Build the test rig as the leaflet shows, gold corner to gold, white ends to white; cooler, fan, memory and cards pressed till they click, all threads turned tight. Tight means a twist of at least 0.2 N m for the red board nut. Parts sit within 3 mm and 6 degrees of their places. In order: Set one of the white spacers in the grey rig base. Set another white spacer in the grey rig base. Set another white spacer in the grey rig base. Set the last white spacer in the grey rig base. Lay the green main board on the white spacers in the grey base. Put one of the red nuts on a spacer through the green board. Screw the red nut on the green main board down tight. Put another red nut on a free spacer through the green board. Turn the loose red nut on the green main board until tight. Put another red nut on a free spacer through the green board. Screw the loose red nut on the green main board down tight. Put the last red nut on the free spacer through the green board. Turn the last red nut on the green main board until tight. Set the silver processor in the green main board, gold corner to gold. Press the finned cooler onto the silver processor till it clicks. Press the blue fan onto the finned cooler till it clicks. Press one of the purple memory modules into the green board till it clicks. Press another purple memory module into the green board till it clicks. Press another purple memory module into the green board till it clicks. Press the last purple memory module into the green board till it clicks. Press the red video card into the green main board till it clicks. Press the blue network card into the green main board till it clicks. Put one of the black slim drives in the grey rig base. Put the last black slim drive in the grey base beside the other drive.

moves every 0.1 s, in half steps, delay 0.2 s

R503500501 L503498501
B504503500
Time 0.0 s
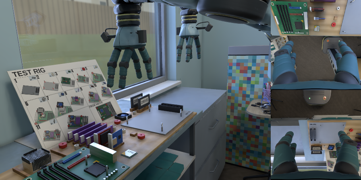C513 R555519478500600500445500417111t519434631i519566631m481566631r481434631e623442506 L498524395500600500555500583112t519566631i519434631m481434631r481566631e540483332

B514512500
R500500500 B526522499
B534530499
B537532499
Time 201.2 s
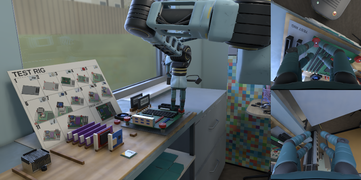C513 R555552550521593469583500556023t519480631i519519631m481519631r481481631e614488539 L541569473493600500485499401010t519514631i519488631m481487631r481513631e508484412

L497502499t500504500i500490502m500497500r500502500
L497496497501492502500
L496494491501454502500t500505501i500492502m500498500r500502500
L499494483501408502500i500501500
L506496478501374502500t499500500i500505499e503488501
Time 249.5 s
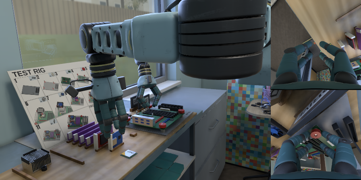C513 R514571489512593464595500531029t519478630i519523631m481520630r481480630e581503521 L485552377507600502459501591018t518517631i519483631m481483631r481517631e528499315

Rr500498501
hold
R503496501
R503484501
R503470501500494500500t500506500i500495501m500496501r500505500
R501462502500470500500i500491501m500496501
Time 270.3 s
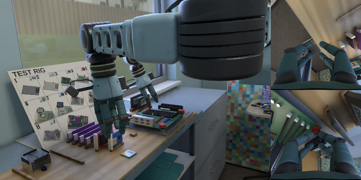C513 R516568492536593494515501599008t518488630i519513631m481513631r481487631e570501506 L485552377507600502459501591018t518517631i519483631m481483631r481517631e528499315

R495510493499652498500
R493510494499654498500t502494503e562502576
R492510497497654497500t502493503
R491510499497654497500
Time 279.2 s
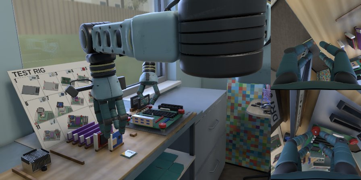C513 R513568490502593463600500504016t518484631i519517631m481516631r481485631e584500523 L485552377507600502459501591018t518517631i519483631m481483631r481517631e528499315

R514500507500342500500
R510500509500344500500
R507498512500344500500
R505498513500344500500
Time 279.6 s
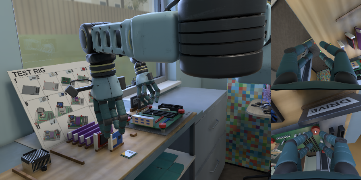C513 R515568491532593481550501587015t518484631i519516631m481516631r481485631e573501510 L485552377507600502459501591018t518517631i519483631m481483631r481517631e528499315

R502498514503344501500
R499498513503344501500t500503499i500494498m500494498r500505498
R496498512500344500500t500513495i500480491m500480491r500519491
R494500511500344500500t500506498i500490496m500490496r500510496
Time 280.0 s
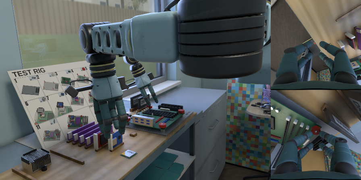C513 R516568494535593513464500593014t518485631i519515631m481515631r481485631e569499505 L485552377507600502459501591018t518517631i519483631m481483631r481517631e528499315

R493500509500344500500t500514493i500478488m500478488r500522488
R494502507500370500500t500494503i500509504m500508504r500493504
R499508503502418499500
R502510499499488498500r500492503
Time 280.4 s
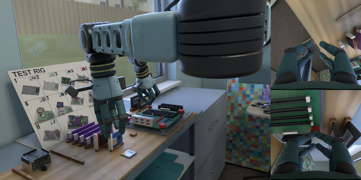C513 R514568496515593534409500541000t518492628i519504626m481505627r481494627e572494510 L485552377507600502459501591018t518517631i519483631m481483631r481517631e528499315

R507510497499562498500r500495502
R511510495500616500500i500505502m500502500
R512510493500644500500t501495502
R511510491500654500500i500506503
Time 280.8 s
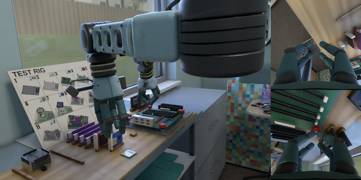C513 R514568496514593534408500538004t518489630i519510629m481513631r481487631e571495509 L485552377507600502459501591018t518517631i519483631m481483631r481517631e528499315

R511510489500658500500t501495502i500507503
R508510488502660499500t502495502i500508503
R505510487501660497500t502494503
R504510488499660498500t501500500i500509504
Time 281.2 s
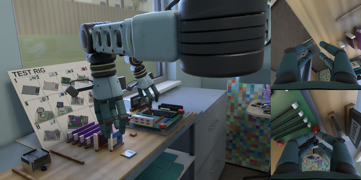C513 R515568494534593511468500595007t518487631i519510630m481514631r481486631e569500505 L485552377507600502459501591018t518517631i519483631m481483631r481517631e528499315

R502508488499660498500t499502499i500510504e536510554
R501508491497660497500i500511504
R499508492497660497500i500512505
R495508493495660498500t500501500
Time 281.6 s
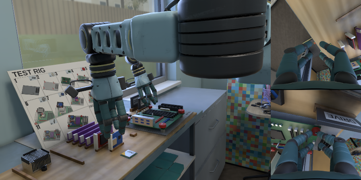C513 R515569491530594481553500585008t519485631i519510629m481514631r481486631e574502512 L485552377507600502458501591018t518517631i519483631m481483631r481517631e528500315

R493508494495660498500i500513505
R492508497495660498500i500514506
R493510499496660500500i500514506
R492510501494660500500i500515506e554470542
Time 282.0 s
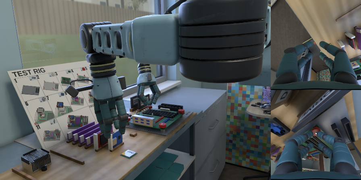C513 R513569490503594465599501512008t519486631i519510629m481514631r481486631e586501525 L485552377507600502459501591018t518517631i519483631m481483631r481517631e528500315

R494510502494660500500i500515505e540462529 Le498496501
R494512507494660500500i500515505e518458512
R497512508494658502500i500516505
R498512510495658504500i500516505
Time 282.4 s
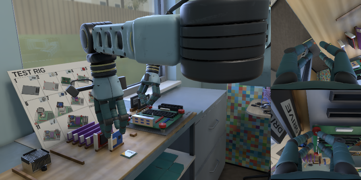C513 R510568491474594476571502430008t519486631i519511630m481514631r481486631e593494531 L485552377507600502459501591018t518517631i519483631m481483631r481517631e528500315

R499512509497658503500i500517505
R497510508498634505500
R496510506500586504500i500519506
R495510504500544504500i500521506
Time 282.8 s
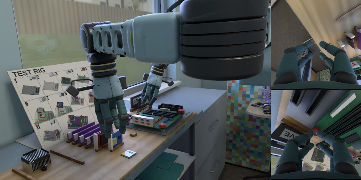C513 R510568493465593504492501400007t519486631i519510630m481514631r481486631e590490528 L485552377507600502459501591018t518517631i519483631m481483631r481517631e527500315

hold
R499512503i500520505
hold
Ri500521505
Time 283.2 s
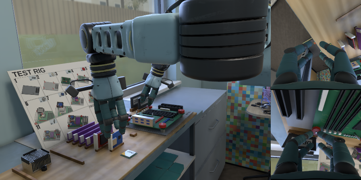C513 R510568494465593513466501406009t519486631i519512631m481514631r481486631e588490527 L485552377507600502459501591018t518517631i519483631m481483631r481517631e528500315

R498508501
R500490500500498500500
R504472498499486498500t500497500i500521504m500503500r500497500
R506462498498452496500i500509500
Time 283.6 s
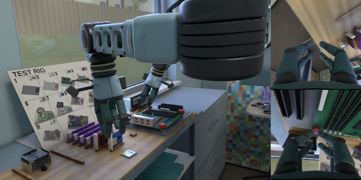C513 R510568494466593513466501406016t519486631i519519633m481514631r481486631e588490527 L485552377507600502459501591018t518517631i519483631m481483631r481517631e528500315

R512470497500416494500i500496498e530490520
R513484499501388491500i500488497e530500520
R512494502501374491500i500489497e521510515
R509500501502366490500
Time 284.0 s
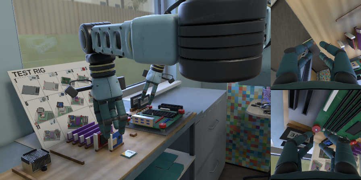C513 R511564493467594500504501400024t519484631i519524633m481517631r481483631e593488530 L485552377507600502458501591018t518517631i519483631m481483631r481517631e528500315

R507500497504364490500
R508500494507362491500i500498499
R510500494508362494500
R510500494509362496500
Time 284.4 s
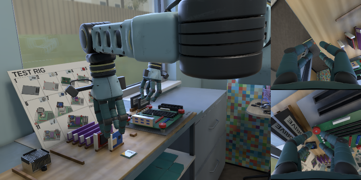C513 R512564493484597480578501438018t519483631i519518631m481517631r481483631e592491530 L485552377507600502459501591018t518517631i519483631m481483631r481517631e528499315

R510500494510362498500
R510500494511362500500
R511502491511362500500
R511504491510366502500
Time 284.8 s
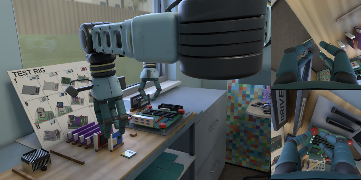C513 R514564492500598479600501502017t519483631i519517631m481517631r481483631e586494525 L485552377507600502458501591018t518517631i519483631m481483631r481517631e528499315

R512506493509374505500
R508514494507400506500
R507522497504432505500
R506520500503464503500
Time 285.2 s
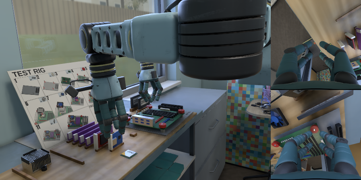C513 R516566490510599489571501571017t519483631i519517631m481517631r481483631e582495521 L485552377507600502459501591018t518517631i519483631m481483631r481517631e528499315

R504512500
hold
hold
R502500499500500500500
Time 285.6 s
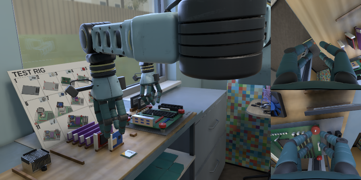C513 R516568490511599491563500578017t519483631i519517631m481517631r481483631e581496521 L485552377507600502459501591018t518517631i519483631m481483631r481517631e528499315

hold
hold
R503506501
R502512499
R504516498
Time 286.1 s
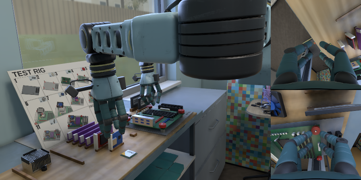C513 R516568490511599491562500578017t519483631i519517631m481517631r481483631e581497520 L485552377507600502459501591018t518517631i519483631m481483631r481517631e528499315

R504514498
R504510500
hold
R503504501
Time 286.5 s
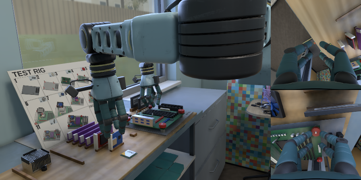C513 R516570490511599491563500578017t519484631i519517631m481517631r481483631e580498520 L485552377507600502459501591018t518517631i519483631m481483631r481517631e528499315

Ri500501500m500495500r500506500
hold
hold
Rm500495500r500506499
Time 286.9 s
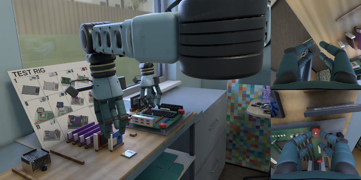C513 R516570490510599491563500578017t519484631i519517631m481514631r481486631e580498520 L485552377507600502459501591018t518517631i519483631m481483631r481517631e528499315

Rm500495500r500506499
Rm500495500r500505500
Rm500495500r500505500
Rm500497500r500501500
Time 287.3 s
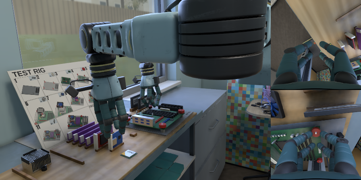C513 R516570490510599491562500578017t519484631i519518631m481509631r481493631e580498520 L485552377507600502459501591018t518517631i519483631m481483631r481517631e528499315

R503502501499502498500t500505498i500492497m500492496r500507496
R502502499499514498500m500493496
R501502497499528498500t500506498i500492498m500493496r500507496
R500502496500538500500m500493497r500507497
R498502496500544500500t500505499i500494499m500492496r500508496e497494499
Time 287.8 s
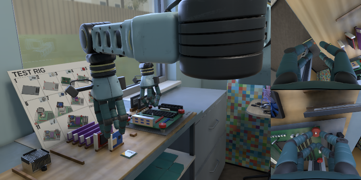C513 R516570490511599491565500576012t518486630i519515629m481506630r481494630e580498520 L485552377507600502459501591018t518517631i519483631m481483631r481517631e528499315

R498504496500544500500i500493498m500490496r500510496
R498504496500546500500t500505498i500491497m500489495r500511495
R498504496500546500500t501506498i500490496m500488494r500512494
R497504499499546498500t501507497i500489495m500487493r500513493
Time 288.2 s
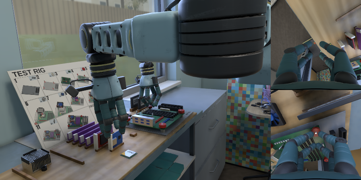C513 R515570489508599489581500558009t518488630i519513629m481506630r481495630e581497521 L485552377507600502459501591018t518517631i519483631m481483631r481517631e528499315

R497504499499546498500t501508497i500488495m500486493r500514493
R497504499498546501500t501509497i500487495m500485492r500515492
R497504499498546501500i500485494m500483491r500516491
R498504501500544500500t500510496i500484493m500482490r500518490
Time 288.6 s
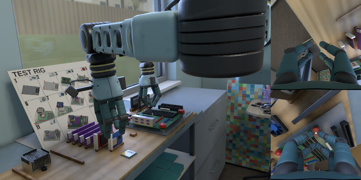C513 R514570488505599487594500535008t518488629i519513629m481506630r481495630e581496521 L485552377507600502458501591018t518517631i519483631m481483631r481517631e528499315

R498504501499532498500
R501504502t500511495i500482492m500480489r500520489
Rt501512495i500481491m500479488r500521488
Rt501513494i500480490m500478487r500522487
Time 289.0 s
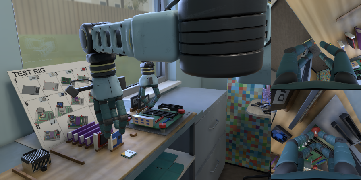C513 R513570488502599486599500515008t518488629i519513629m481506630r481495630e582496521 L485552377507600502459501591018t518517631i519483631m481483631r481517631e528499315

Ri500479489m500477486r500523486
Rt501514493i500478488m500476485r500524485
R503504501500508500500t501515493i500477488m500475484r500525484
R501504502500522500500t501516492i500476487m500474483r500525483
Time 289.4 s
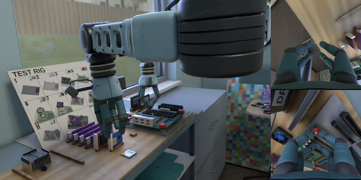C513 R513570488502599486599500513008t518489629i519513629m481506630r481495630e582496521 L485552377507600502459501591018t518517631i519483631m481483631r481517631e528499315

R499504503500534500500i500475486m500473482r500526482
R499504503500542500500t501517491i500474485m500472481r500527481
R499504503500546500500t501518491i500473484m500471480r500528480
R497504503500546500500t501519490i500472483m500470479r500529479
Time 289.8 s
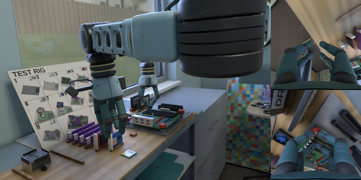C513 R512570488500599486600500501007t518489629i519513629m481506630r481496630e582496522 L485552377507600502459501591018t518517631i519483631m481483631r481517631e528499315

R497504503498546501500i500471482m500469478r500530478
R499504503498546501500t501520489i500470481m500469477r500531477
R499504503500546500500i500469480m500468476r500532476
R497504503500548500500t501521488i500468480m500467475r500532475
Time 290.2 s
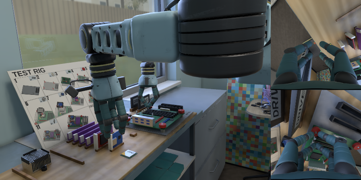C513 R511570488496599487597500477007t518488629i519512629m481505630r481496630e583496522 L485552377507600502458501591018t518517631i519483631m481483631r481517631e528499315

R497504503500548500500t501522488i500467479m500466474r500533474
R498504505498548501500t501523487i500466478m500465473r500534473
R500504504498540501500t501524486i500465476m500465471r500535471
hold
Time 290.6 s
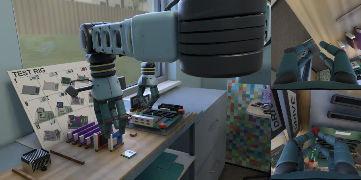C513 R510570489493599488588501453008t517488629i519512629m481505630r481496630e583495523 L485552377507600502459501591018t518517631i519483631m481483631r481517631e528499315

R503504501t502525485i500464474m500463469r500536469
hold
R503504501499504498500
hold
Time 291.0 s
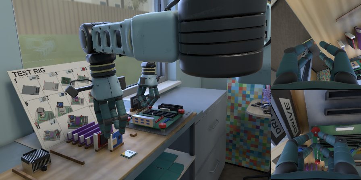C513 R510570489491599489582500442008t517488629i519513629m481505630r481496630e583495523 L485552377507600502459501591018t518517631i519483631m481483631r481517631e528499315

hold
Ri500463473m500463468r500537468
R503500501500500500500
hold
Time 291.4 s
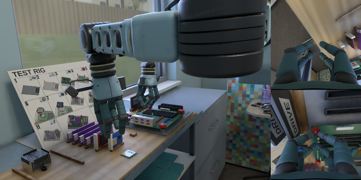C513 R510570489492599489581500442008t517488629i519513629m481505630r481496630e583495523 L485552377507600502458501591018t518517631i519483631m481483631r481517631e528499315

hold
hold
R503498501500500500500
hold
Rm500464468r500536468
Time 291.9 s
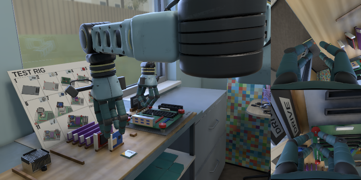C513 R510570489492599489582500443008t517488629i519513629m481505630r481496630e583495523 L485552377507600502459501591018t518517631i519483631m481483631r481517631e528499315

Rm500465468r500535468
hold
Rt501523487i500466478m500470474r500530474
Rt501512495i500480491m500487490r500512490
Rt501499500i500498500m500509500r500490500
Rt501495502i500504502m500516503r500483503
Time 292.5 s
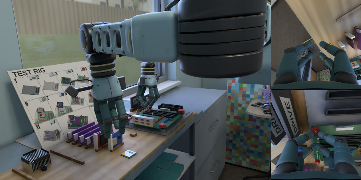C513 R510570489492599489582500443008t517488629i519513629m481506629r481496628e583495523 L485552377507600502459501591018t518517631i519483631m481483631r481517631e528499315

R503500501t501494502i500505502r500484503
Ri500505502
Rt501498501i500506502m500504501r500496501
Rm500500499
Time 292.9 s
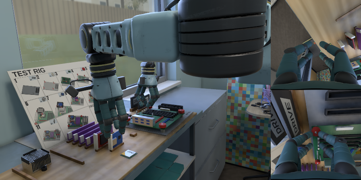C513 R510570489492599489582500443014t518483631i519514630m481520631r481481631e583495523 L485552377507600502459501591018t518517631i519483631m481483631r481517631e528499315

Rt500501500m500498500r500501501
Ri500504501r500502500
hold
Ri500501500m500499500r500502500
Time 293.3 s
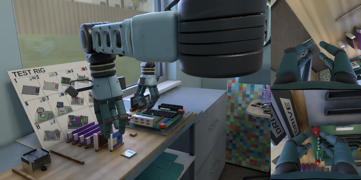C513 R510570489492599489582500443020t519483632i519520632m481519631r481481631e583495523 L485552377507600502459501591018t518517631i519483631m481483631r481517631e528499315

Rt500500499i500498499m500499500 Lt500501500
Ri500497499 Lt500509502i500492502m500492502r500508502
Rm500499500 Lt500525504i500476504m500475504r500524504
Rm500499500r500501500 Lt500540502i500460502m500460502r500540502
Rm500499500 Lt500540497i500458498m500458498r500542498
Lt500527496
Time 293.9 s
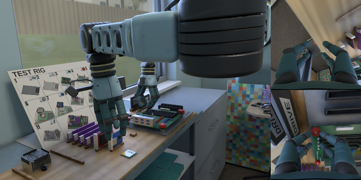C513 R510570489492599489582500443019t519483631i519518631m481518631r481482631e583495523 L485552377507600502459501591058t518539635i519464635m481464635r481535635e528499315

hold
Ri500498500 Lm500493498r500507498
Ri500498499
R503496501 L503500503500498500500t500493500i500506500m500507500r500493500
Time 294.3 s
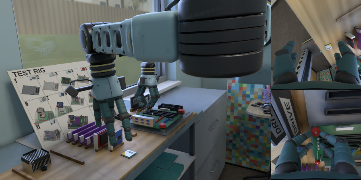C513 R510570489492599489582500443018t519483631i519518631m481517631r481483631e583495523 L485552377507600502459501591112t518566631i519435631m481435631r481565631e528499315

R503482501500502500500i500498499 L505504507501486497500t500488500i500511500m500512500r500488500
R508464510500500500500 L505510513503470497500i500511500m500512500r500488500
R525444533 L506520524508444492500t500490499i500510499m500511499r500489499
R544434564i500500501 L508528534511420489500t500490500i500510500m500511500r500489500
R561438589 L509534542512404488500t500489497i500511498m500511496r500489495
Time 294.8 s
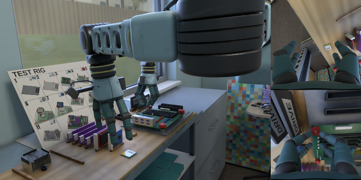C513 R511566491492599489582500442017t519483631i519516631m481517631r481483631e585493524 L485554379509600504446501584091t518553631i519446632m481447631r481553631e527498315

R572446605 L510536546515398489500t500489490i500511492m500512489r500488489
R576454609 L512538545518394490500t500486485i500512487m500515485r500484484
R574462606 L512538545519394494500t500485484i500516483m500515484r500485484
R560470588 L511540543521392498500t500488488i500514486m500512488r500488488
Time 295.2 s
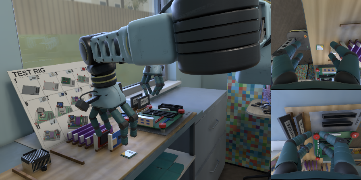C513 R520557504492599489582500443017t519483631i519516632m481517631r481483631e598488533 L486559385509598515413501549067t518541626i519457628m481459626r481541625e527498315

R546478563 L512540545522392500500t500499499i500503498m500502499r500498499
R526488537 L514540544523392503500t500492496i500513495m500513494r500487494
R514494518 L515538546522394506500t500498499i500503499m500503499r500497499
L515538546519396509500t500490494i500515492m500514492r500486492
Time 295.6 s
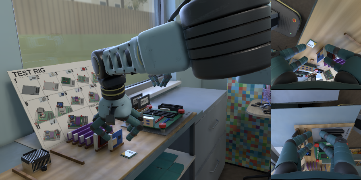C513 R529552518492599489582500443017t519483631i519516632m481517631r481483631e609487537 L487566393497596529401500489043t519529614i519470615m481471615r481529614e530499314

L515534546518402512500t500502499i500498497m500497498r500504499
L512526538515420511500m500496499
L510518530512442508500
L507510517509466505500t500502500
